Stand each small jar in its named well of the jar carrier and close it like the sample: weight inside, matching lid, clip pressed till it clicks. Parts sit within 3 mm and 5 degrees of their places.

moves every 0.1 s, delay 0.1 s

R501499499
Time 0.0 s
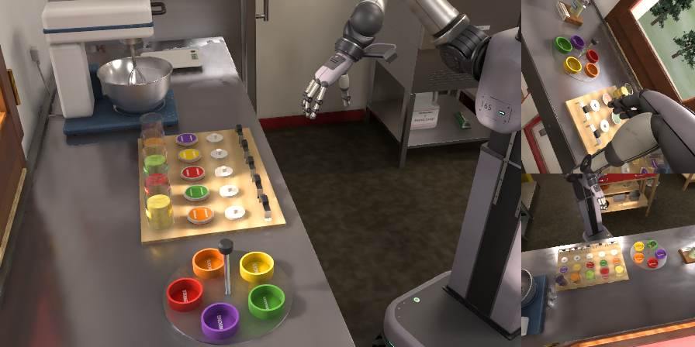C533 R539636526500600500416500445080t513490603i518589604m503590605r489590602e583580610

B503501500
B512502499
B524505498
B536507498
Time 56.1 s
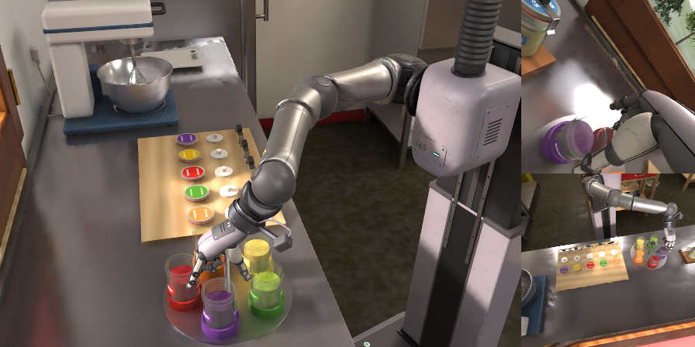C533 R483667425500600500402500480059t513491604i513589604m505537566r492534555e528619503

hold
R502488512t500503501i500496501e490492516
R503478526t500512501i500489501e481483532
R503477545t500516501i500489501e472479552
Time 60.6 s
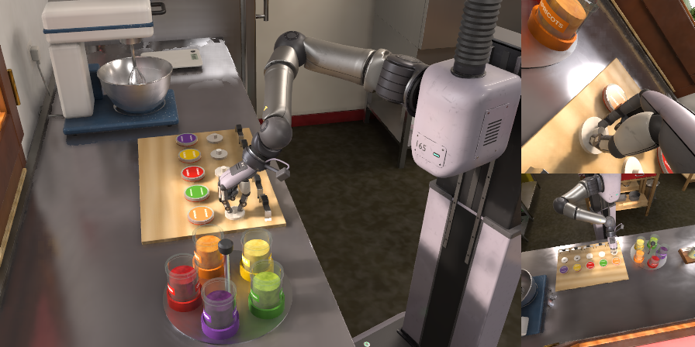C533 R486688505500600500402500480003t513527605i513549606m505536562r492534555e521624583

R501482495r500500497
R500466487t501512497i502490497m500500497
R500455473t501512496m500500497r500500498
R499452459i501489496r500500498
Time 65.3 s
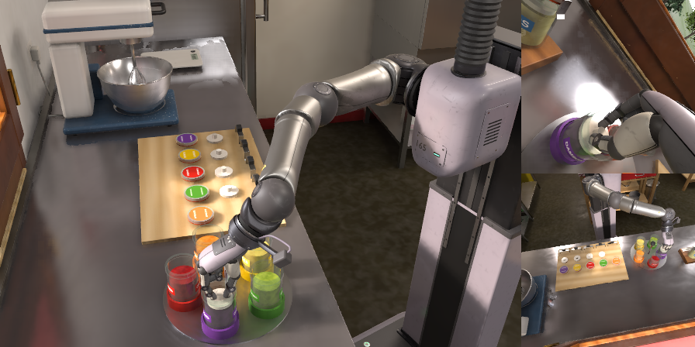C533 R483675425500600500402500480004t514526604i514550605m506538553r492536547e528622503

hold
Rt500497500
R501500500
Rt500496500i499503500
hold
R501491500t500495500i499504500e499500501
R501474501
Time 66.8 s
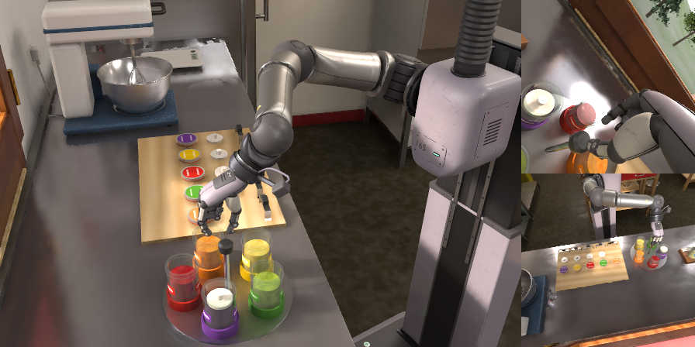C533 R483656448499600500402499480014t513520605i513558605m506536561r492534555e518609526

R501514567e492504567
R502517566e496509566
R502519565e501511564
R502521565
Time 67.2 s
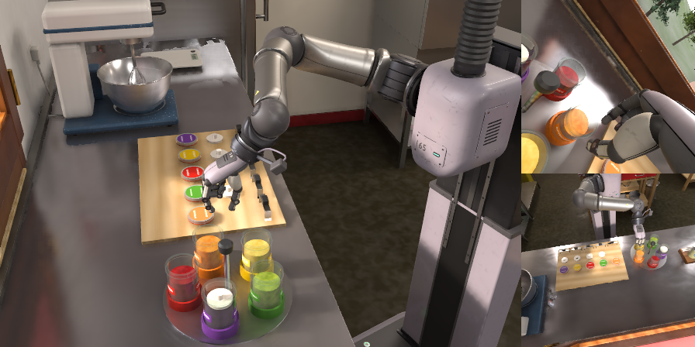C533 R482661471499600500402499480014t513520605i513558605m506536562r492534555e514610549

R502521565
R501521564
R501521564
R502521564
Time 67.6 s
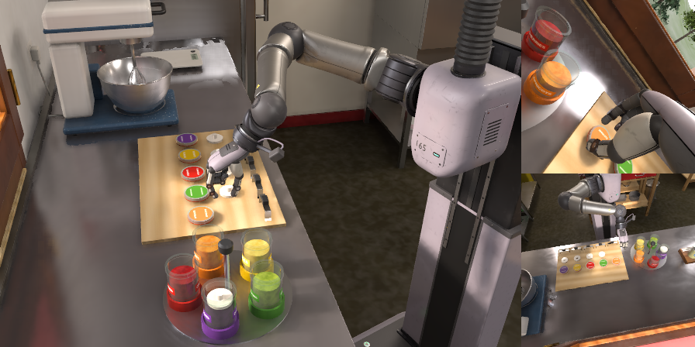C533 R482668493500600500402500480014t513520605i513558605m506536562r492534555e516614570

R502521564
R502521564
R501520560
R501518553
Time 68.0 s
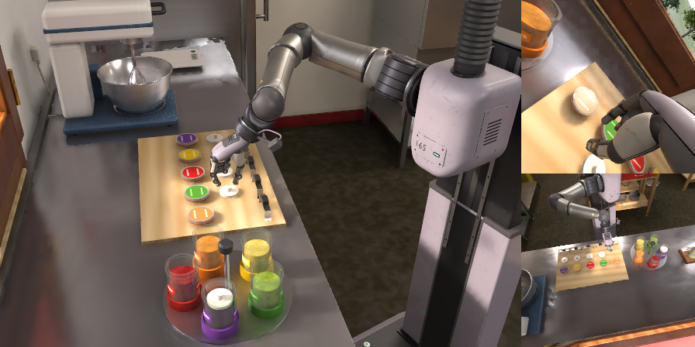C533 R482675515500600500402500480014t513520605i513558605m506536562r492534555e525621590

R501513539
R501507522
hold
hold
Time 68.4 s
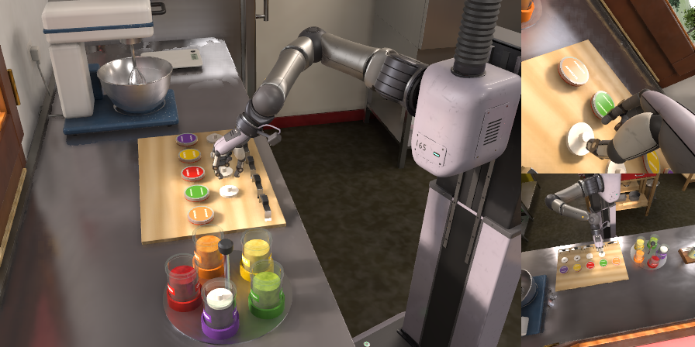C533 R482680527500600500402500480014t513520605i513558605m506536562r492534555e535628601

hold
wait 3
R500500498
hold
hold
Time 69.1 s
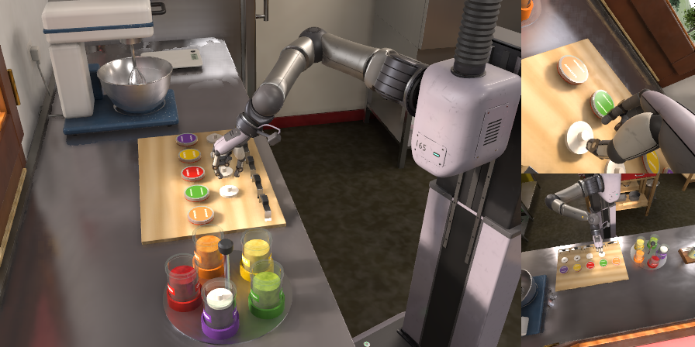C533 R482680527500600500402500480014t513520605i513558605m506536562r492534555e536628601

hold
R501510499
R500520499
R500524499
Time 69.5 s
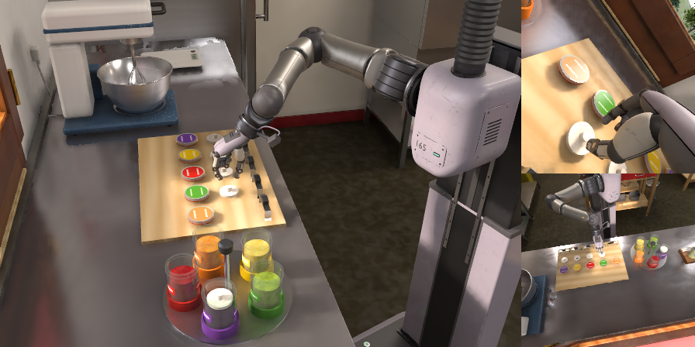C533 R482682527500600500402500480014t513520605i513558605m506536562r492534555e535628601

R500521500
R501514500
hold
hold
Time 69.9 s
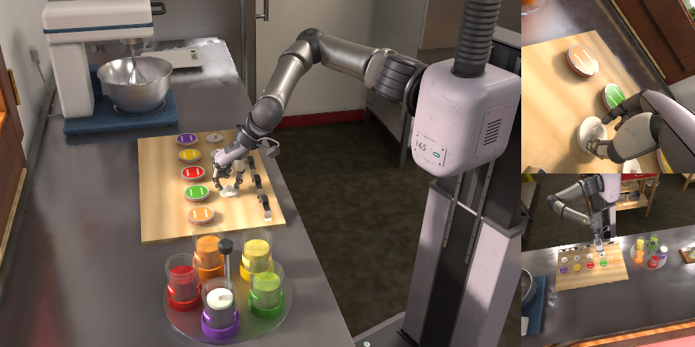C533 R482688527500600500402500480014t513520605i513558605m506536562r492534555e534628600

Rt500505500i500497500
Rt500506500i500496500
R501499499t500506500i500496500
Rt500506499i500496500
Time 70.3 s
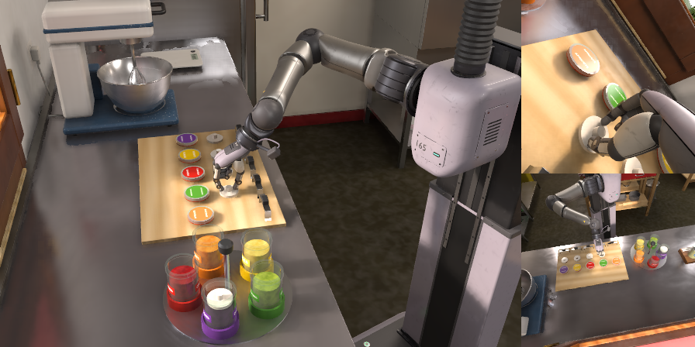C533 R482689527500600500402500480009t513524605i513556605m506536562r492534555e534628600

Rt500505499i500496500
Rt500505500i501496500
Rt499500500i500497500
Rt500502499i500496499
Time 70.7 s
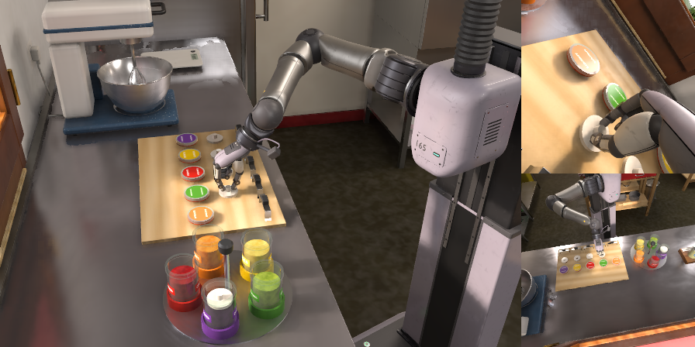C533 R482689527500600500402500480003t513529605i513553606m506536562r492534555e534628600

Rt501507497i501492497m500500498r500500498
Rt501509497m500500497
R501497498t501510497i501492497r500500497
R502485490m500500497
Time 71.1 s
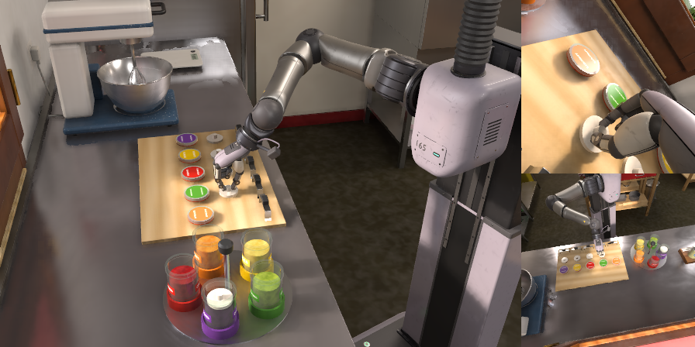C533 R482689527500600500402500480002t513529604i513551605m506536560r492534553e534628600

R505471479m500500497r500500498
R509464463i501491497r500500498
R513464449t501510497m500500497r500500498e471480466
R515468439r500500498e466478455
